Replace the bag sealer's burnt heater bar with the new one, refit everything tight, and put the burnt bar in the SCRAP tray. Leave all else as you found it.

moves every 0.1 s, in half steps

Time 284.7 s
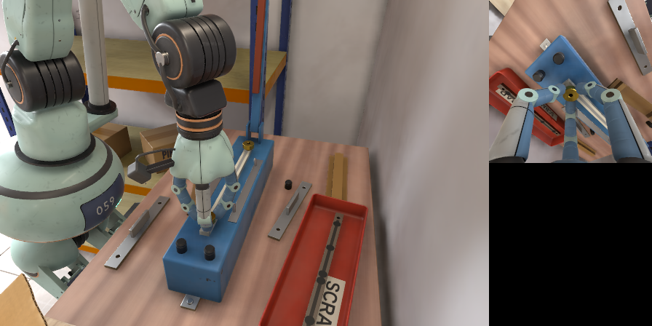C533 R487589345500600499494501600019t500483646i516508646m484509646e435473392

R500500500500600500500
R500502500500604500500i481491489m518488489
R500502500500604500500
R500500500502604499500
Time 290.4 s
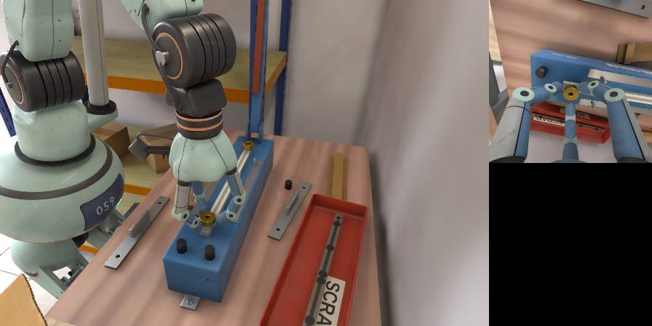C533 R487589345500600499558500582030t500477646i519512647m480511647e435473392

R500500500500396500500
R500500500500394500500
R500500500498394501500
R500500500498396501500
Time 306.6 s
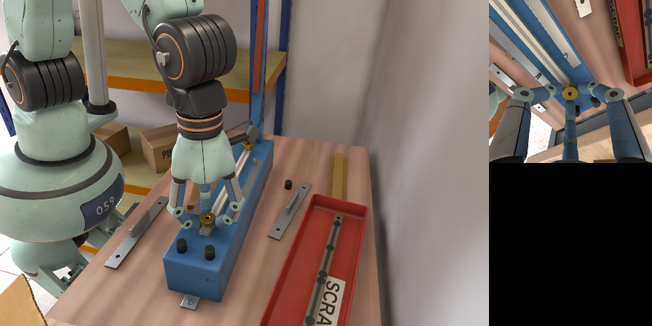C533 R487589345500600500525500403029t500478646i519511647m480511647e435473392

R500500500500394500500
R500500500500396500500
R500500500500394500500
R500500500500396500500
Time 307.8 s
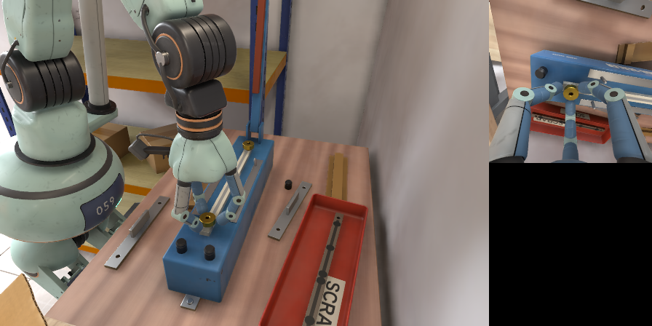C533 R487589345500600500550500587029t500478646i519511647m480511647e435473392

R500500500500396500500
R500500500500396500500
R500500500500396500500
R500500500500396500500
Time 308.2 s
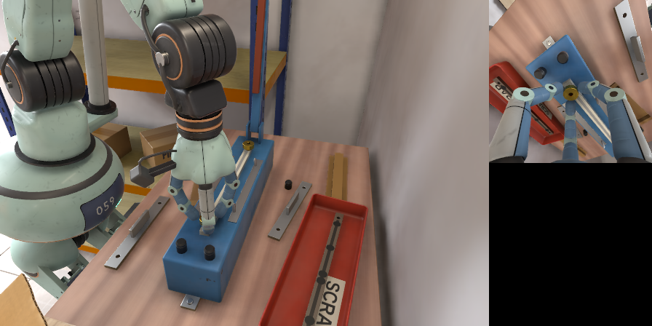C533 R487589345500600500474500597029t500478646i519511647m480511647e435473392

R500500500500402500500
R500500500500438500500
hold
hold
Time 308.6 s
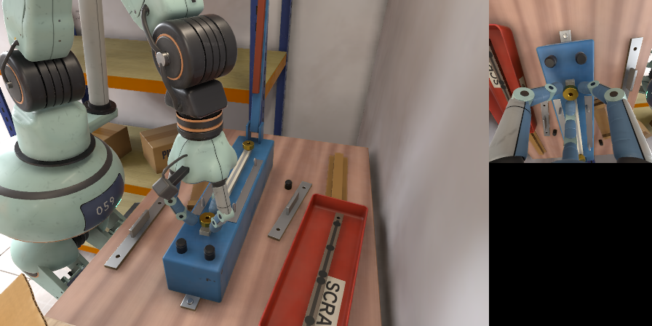C533 R487589345500600500441500580029t500478646i519511647m480511647e435473392

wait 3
R500502500
hold
R500502500
hold
hold
Rt500504501i496498500m505497500
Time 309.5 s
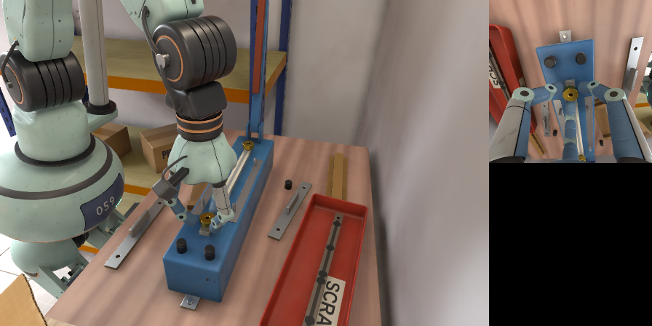C533 R487589345500600500441500581029t500478646i519511647m480511647e435473392

R500500500500506500500
R500500500500542500500t500505500i496497500m505497500
R500500500500582500500t500506500i496497500m501500499
R500500500500602500500t500504498i495497498m507496497
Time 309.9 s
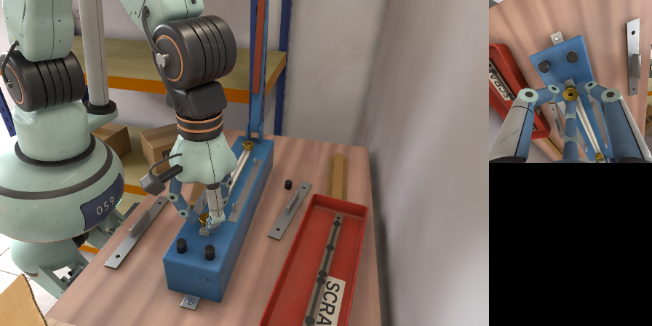C533 R487589345500600500460500592023t500481647i517509647m483510648e435473392

R500500500500604500500t500510495i487494493m514491492
R500502500500604500500t500515492i481490488m520486488
R500500500500606500500t500515492i480490488m520486487
R500500500500606500500m519487488
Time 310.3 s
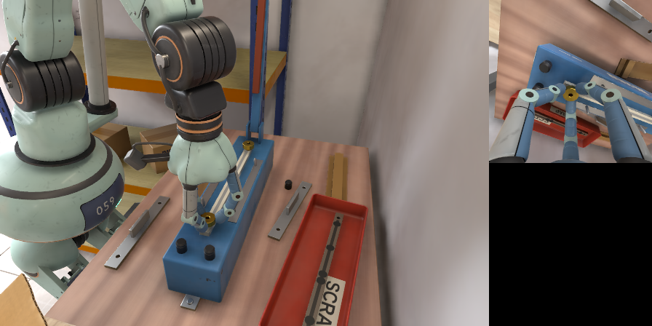C533 R486589345500600500545500589020t500483646i516508646m484510647e435473392

R500500500500606500500i481491489
R502498499500604500500
R501498497500604500500
R499498498500604500500
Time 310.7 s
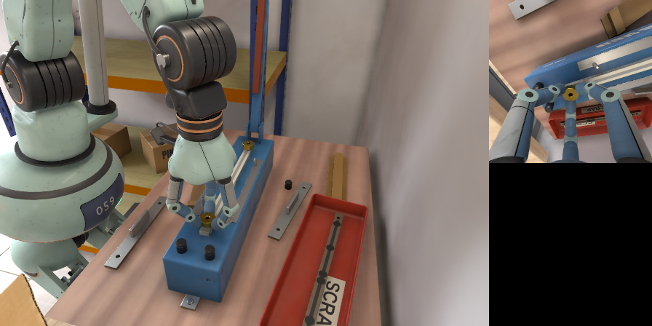C533 R487589345500600499591500540020t500483646i516508646m485509647e435473392

R499498498500606500500
R501498497500606500500
R501498497499604498500
R499498498499606498500
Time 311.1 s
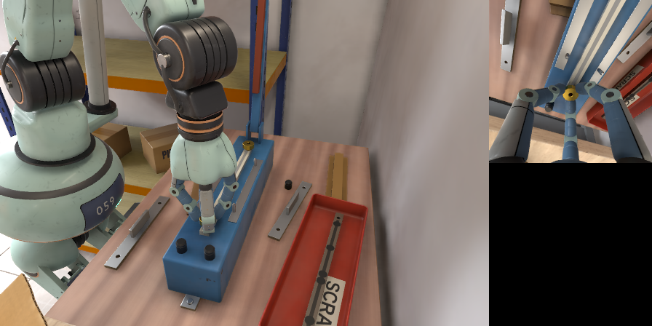C533 R487590345500600499589500455020t500482646i516508646m485509646e435473392

R499498498500606500500i480492489m518487489
R499498498502604499500
R499498498500606500500
R499498498500604500500
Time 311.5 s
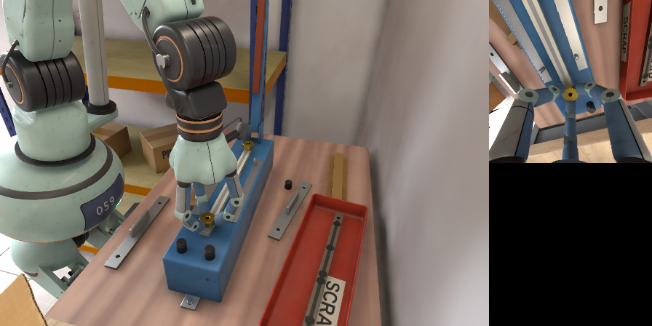C533 R487590345500600500539500408020t500482646i516508646m485509647e435473392

R499498498500604500500
R499498498500606500500
R499498498500604500500
R499498498499606498500
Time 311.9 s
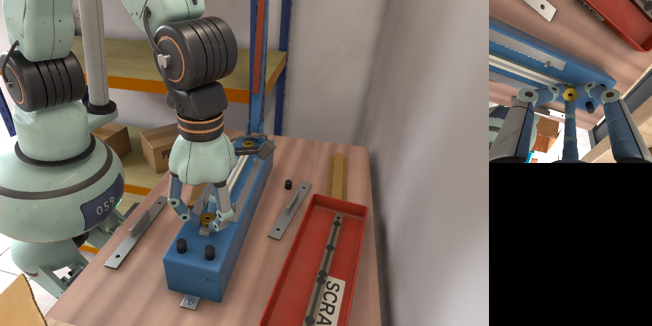C533 R487590345500600500454500411020t500482646i515509646m484508647e436473392

R499498498499606498500
R499498498500604500500
R499498498500606500500
R500498500500606500500
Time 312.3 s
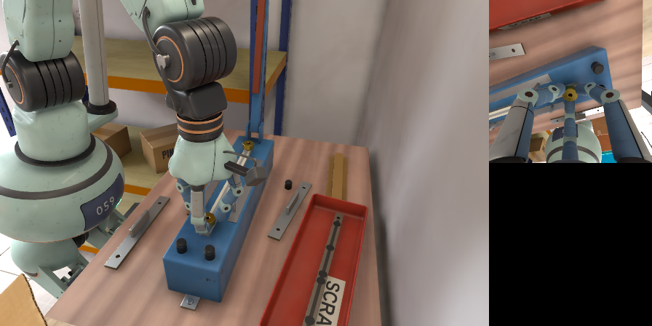C533 R487590345500600500405500470020t500482646i514509646m483508647e435473392

R500498500500606500500
R500498500500606500500m520489488
R500498500500598500500
R500498500500560500500
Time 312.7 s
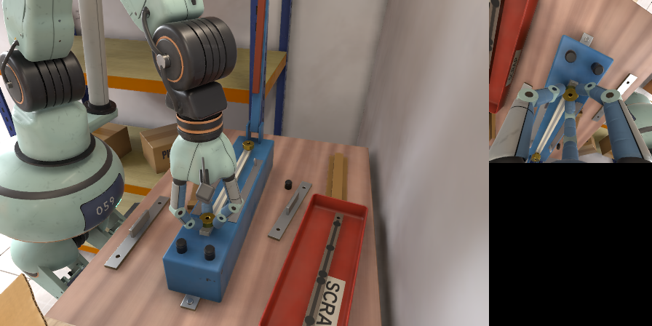C533 R487590345500600500411500545020t500483646i514509646m484508647e435473392

R500498500500522500500
Rt500512494i485492491m517491490
Rt500510496i487493493m515492493
hold
hold
R500498500m515492492
R500496500
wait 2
R500498500t500508496i490495495m512494494
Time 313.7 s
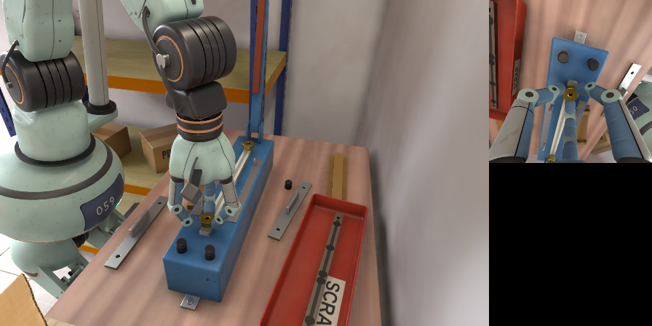C533 R487589345500600500416500554020t500482647i515509646m483509647e435473392

R500498500500494500500t500503499i497498499m504498499
R500498500500456500500t500499500i501500500m499500500
R500498500500416500500t500497500i503501500m497502500
R500500500500400500500t500496500i504502500m497503500
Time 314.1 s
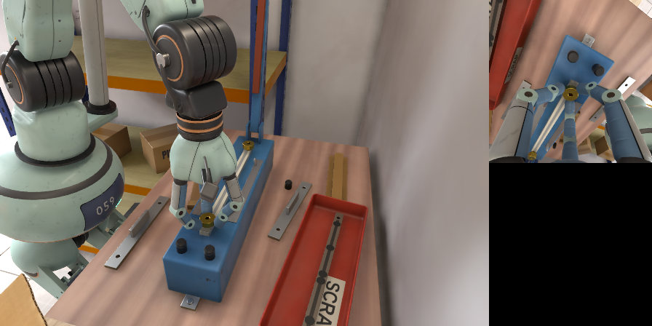C533 R487589345500600500403500524024t500480647i517510647m481509648e435473392

R500500500500396500500
R498500501500396500500t500498500m498501500
R498500501500396500500i501500500m500500499
R500500500500394500500
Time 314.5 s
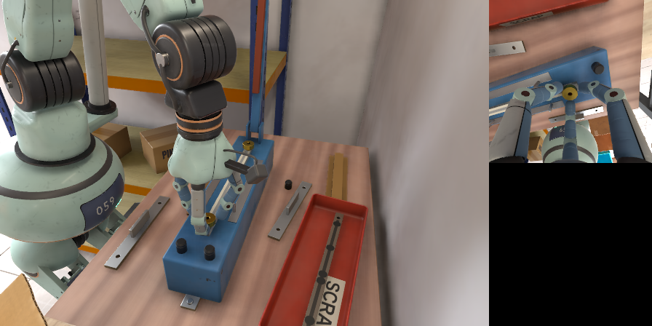C533 R486589345500600500414500449030t500477647i520512647m479511647e435473392

R500500500500394500500
R500500500500396500500
R500500500500396500500
R500500500500394500500
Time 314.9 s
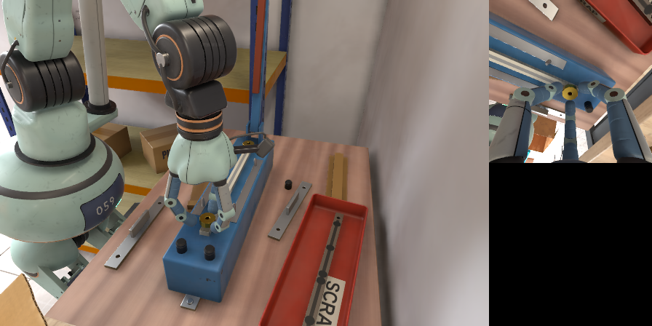C533 R487589345500600500466500406030t500477647i520511647m480511647e435473392

R500500500500394500500
R500500500500394500500
R500500500500396500500
R500500500500396500500
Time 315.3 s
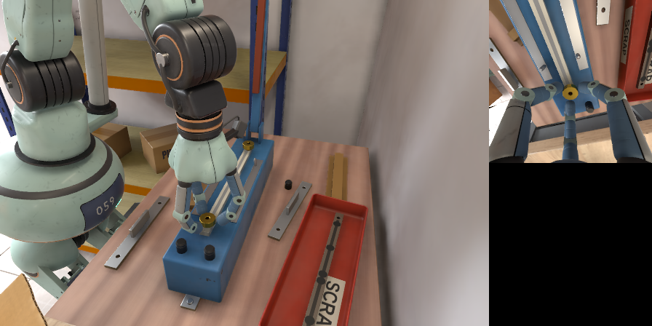C533 R487589345500600500552500415030t500477647i520511647m480511647e435473392

R500500500500394500500
R500500500500394500500
R500500500500396500500
R500500500498396501500
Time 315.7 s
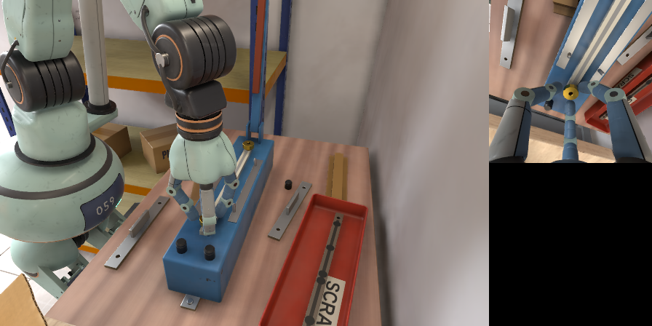C533 R486589345500600500597500477030t500477647i520511647m480511647e435473392

R500500500498396501500
R500500500500394500500
R500500500500394500500
R500500500500394500500
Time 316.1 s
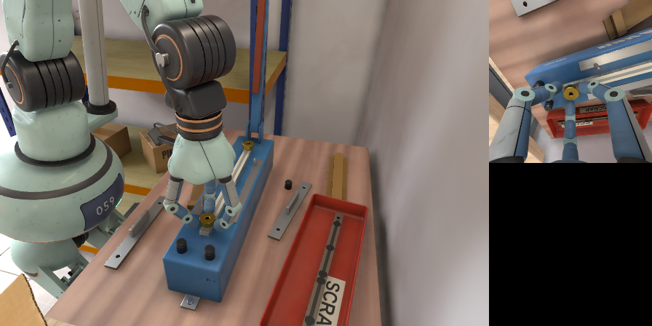C533 R486589345500600500590500544030t500477647i520511647m480511647e435473392

R500500500500396500500
R500500500500396500500
R500500500498396501500
R500500500498396501500
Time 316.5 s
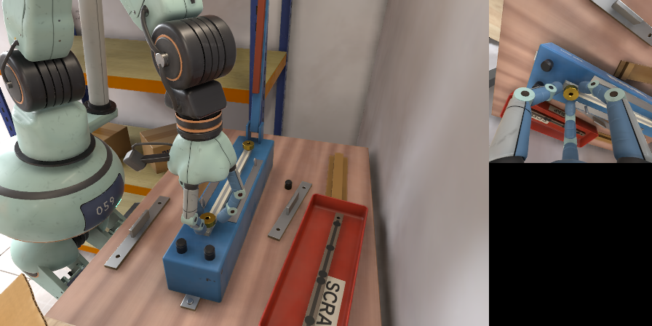C533 R486589345500600499522501597030t500477647i520511647m480511647e435473392

R500500500500394500500
R500500500500394500500
R500500500500402500500
R500500500500438500500
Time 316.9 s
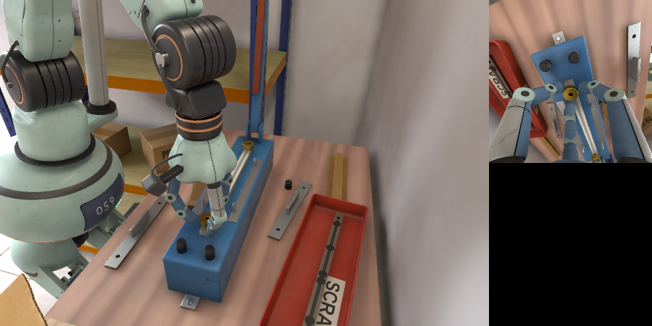C533 R486589345500600500448500585030t500477647i520511647m480511647e435473392

R500500500500478500500
hold
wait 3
R500502500
hold
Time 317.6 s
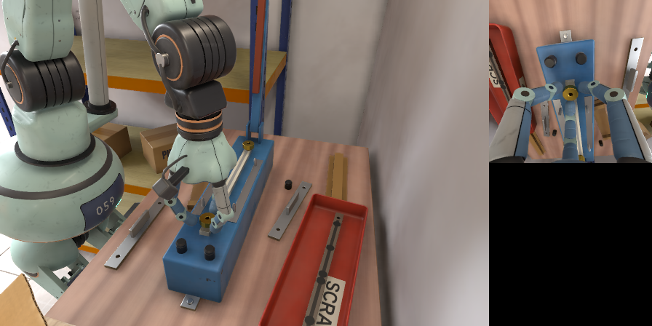C533 R486589345500600500440500580030t500477647i520511647m480511647e435473392

hold
hold
Rt500506500i495497500m505498500
hold
Rt500506500i495497500m505498500
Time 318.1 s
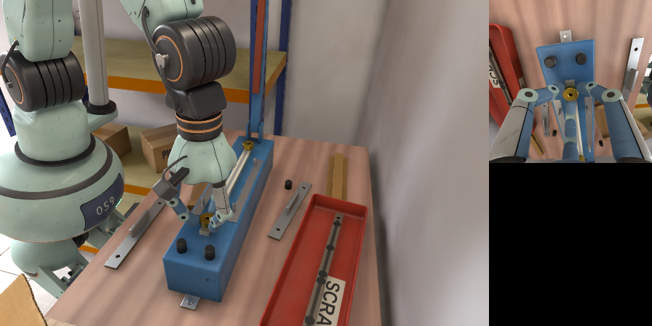C533 R487589345500600500440500580023t500481647i516510647m483510647e435473392

Rt500502499i499499499m501499499
R500502500t500508496i490494495m510494495
Rt500515492i481489489m519489489
Rt500520489i476486484m525486484
hold
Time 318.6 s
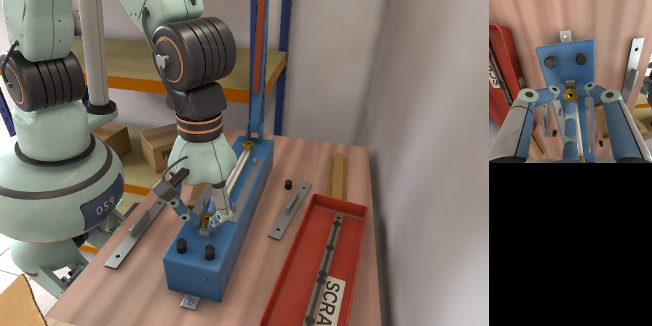C533 R487590345500600500440500580019t500483646i515509646m484509646e436473392

R500500500500522500500t500519490
R500498500500564500500
R500498500500592500500m523486485
R500500500500600500500
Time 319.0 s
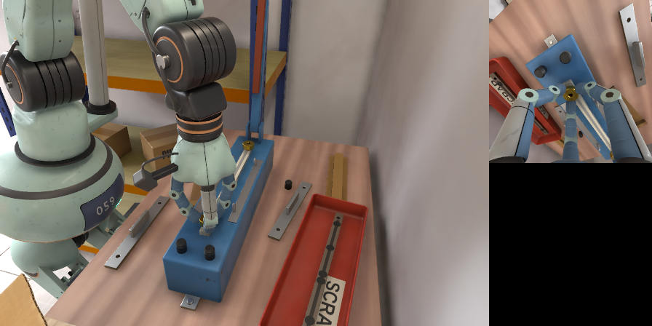C533 R487590345500600500486500599019t500483646i515508646m485510646e435473392

R500498500500602500500
R502498499500602500500
R502498499500604500500
R502498499500602500500
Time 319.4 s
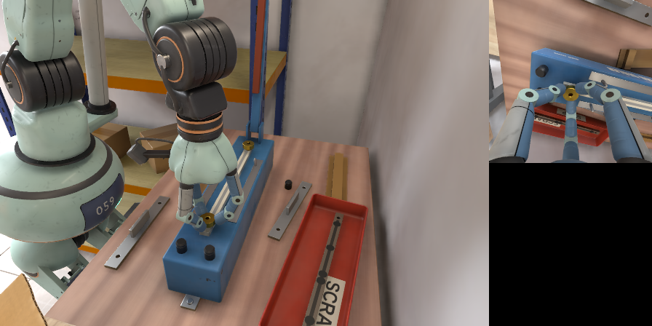C533 R487590345500600499551501586019t500483646i516508646m485510646e436473392

R502498499500602500500i475488484m521484485
R501498497500602500500
R501498497499602498500
R501498497499602498500
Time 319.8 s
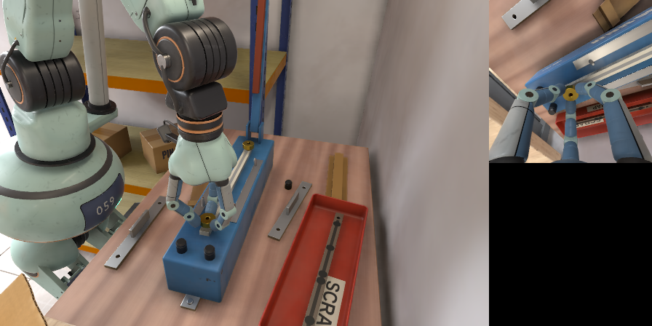C533 R487590345500600499596501527019t500483646i516508646m485509646e436473392

R501498497500602500500
R501498497500602500500
R501498497499602498500
R501498497499602498500
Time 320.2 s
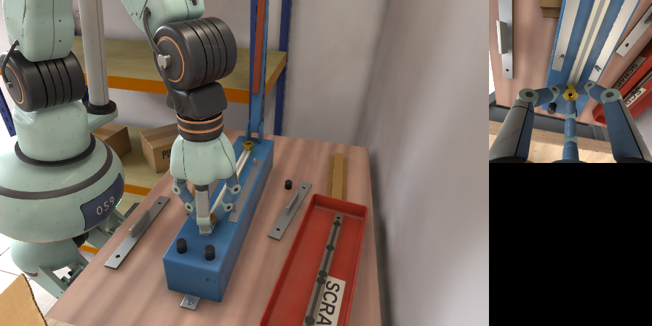C533 R487590346500600499583500444019t500483646i516508646m485509646e436473392

R501498497500602500500
R501498497500602500500i475489485m521485486
R499498498499602498500
R499498498499604498500
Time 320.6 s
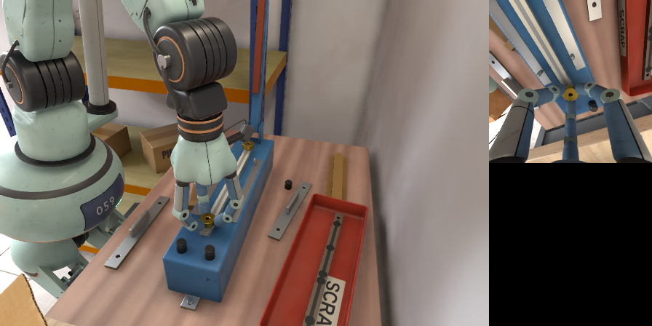C533 R487590346500600499521499402019t500483646i516508646m485509646e436473392

R499498498500580500500
R499498498500540500500
hold
Ri474491484m519483486
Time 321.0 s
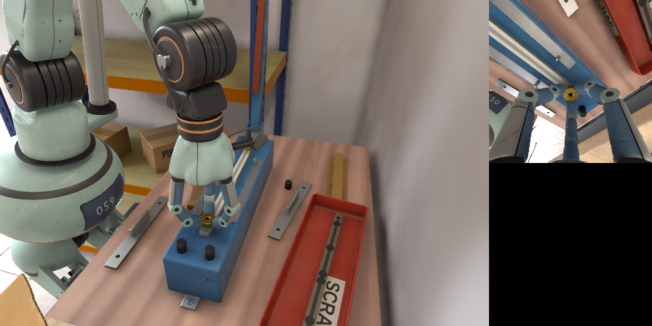C533 R487590346500600499494499400019t500483646i516507646m486510646e436473392

hold
R501498497500508500500
R501498497500524500500i473492484m519482486
R499498498500532500500
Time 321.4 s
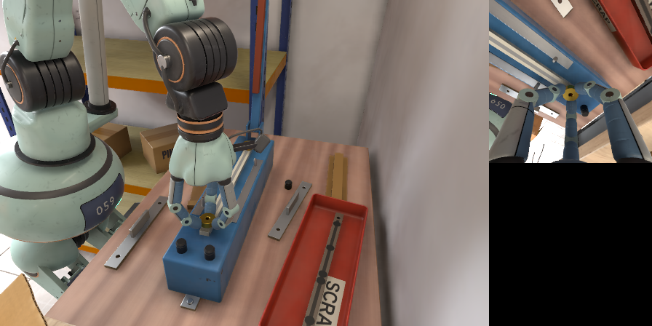C533 R487590346500600500483500402019t500483646i516507646m486510646e436473392

R499498498500530500500
R499498498500522500500
Ri473493484m518481486
hold
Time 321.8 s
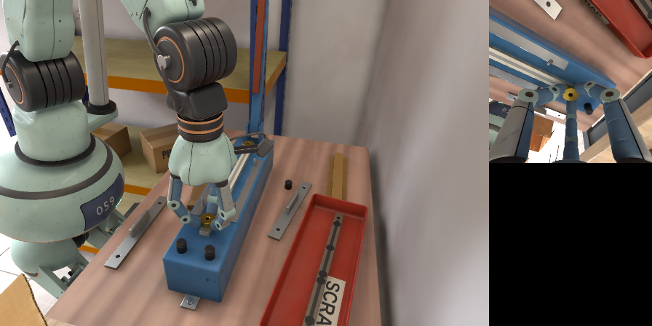C533 R487590346500600500470500404019t500483646i516507646m486510646e436473392

hold
Rt500510495i486496493m510490494
Rt500499500i499500500m501500500
Rt500498500i502501500m498501500
Rt500497500i503503500m496502500
Rt500495500i504504500m494502500
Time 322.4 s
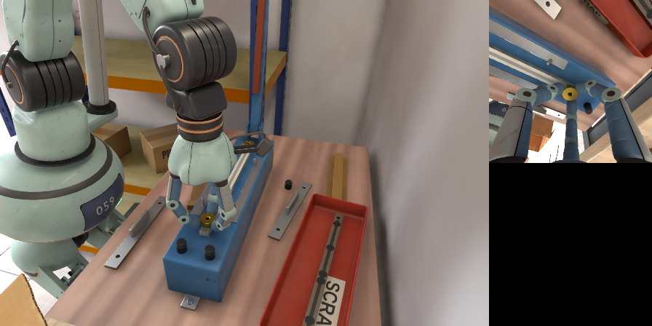C533 R487590345500600500470500404025t500479647i519508646m484512646e436473392

Rt500495499i504504500m495501500
Rt500497500i502503500
hold
Ri500501500
Ri500501500
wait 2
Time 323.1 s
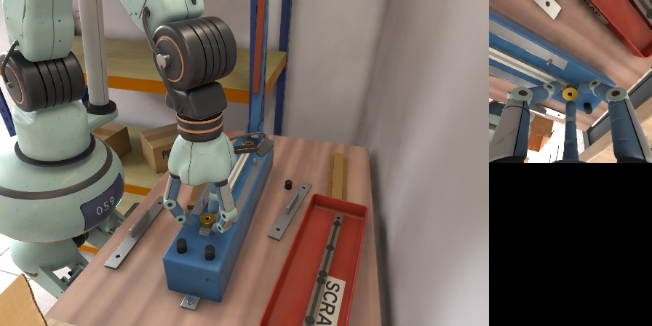C533 R487590345500600500470500405034t500475647i522512647m479513646e436473392

R500480500
R500462500500496500500
R501464504500482500500
R503474510500470500500
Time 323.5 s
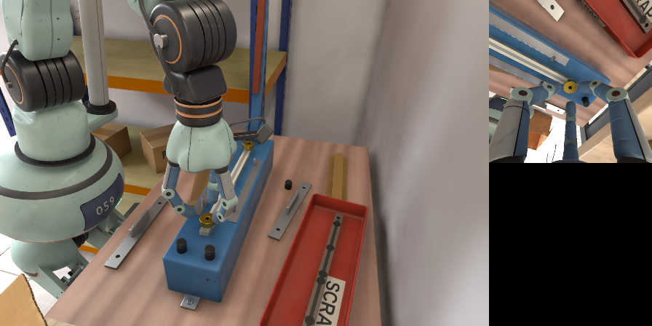C533 R487584346500600500476500403034t500475647i522512647m479513646e433472394

R504484513500464500500
R504488518500464500500
R504492520500464500500
R507494521500464500500
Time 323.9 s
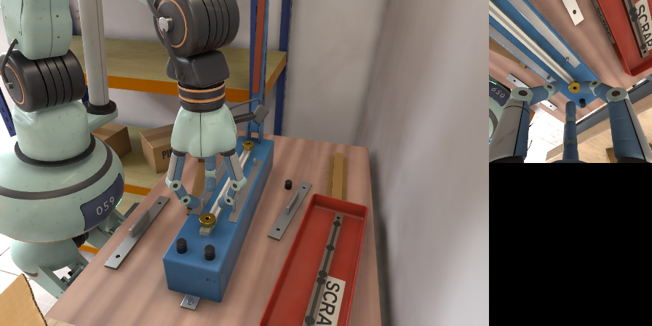C533 R488581349500600499503499400034t500475647i522512647m479513646e431470396

R507496523500464500500
R506496523500464500500
R505498522500462500500
R507498521500464500500
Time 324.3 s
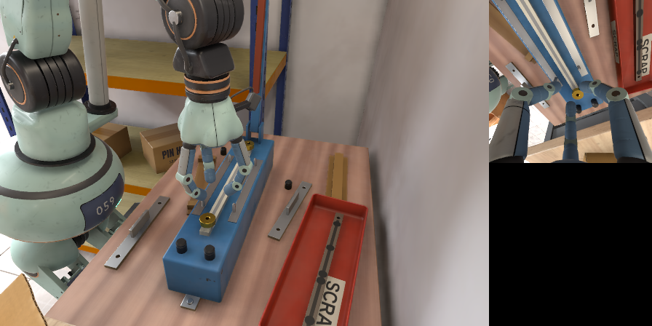C533 R489580354500600499531499405034t500475647i522512647m479513646e430470398

R507500521500464500500
R506500523500464500500
R506500523500464500500
R505500522500464500500
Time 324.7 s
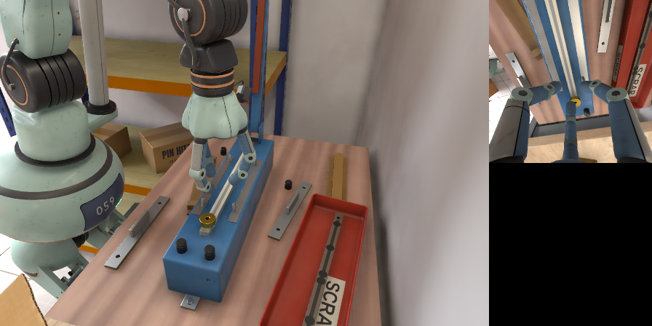C533 R490580358500600499552499415034t500475647i522512647m479513646e430469400

R507500521503464501500
R507500521503464501500
R507500523500464500500
R506500523499464498500
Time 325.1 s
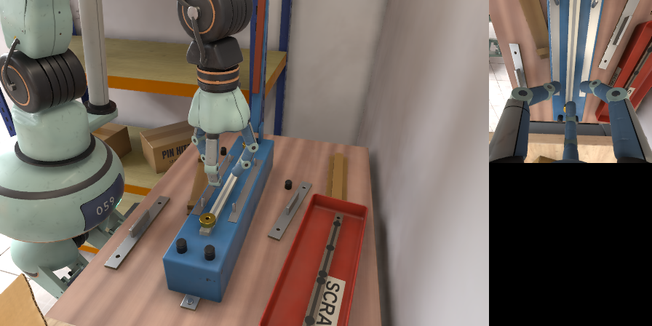C533 R492580363500600500574500432034t500475647i522512647m479513646e430469401

R505500522500464500500
R505500522500464500500
R507500521500464500500
R506500523500464500500
